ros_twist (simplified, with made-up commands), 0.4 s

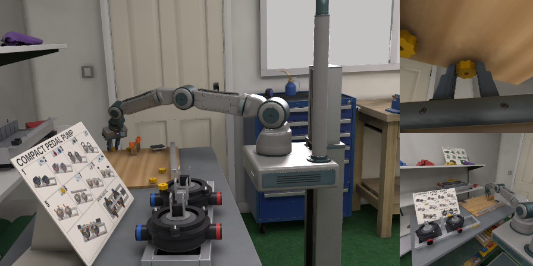R 773 -381 890, 24 -37 -90, 85 53 1, 28. Base. Camera 434 1627 1399, -5 -97 -22, -100 6 -4

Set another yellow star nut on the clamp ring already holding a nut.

twist: {linear: {x: -0.009, y: 0.018, z: 0.075}, angular: {x: 0.02, y: 0.02, z: 0.04}}
gripper: {position: 0.000}
cmd_vel: {linear: {x: 0.000, y: 0.000}, angular: {z: 0.000}}
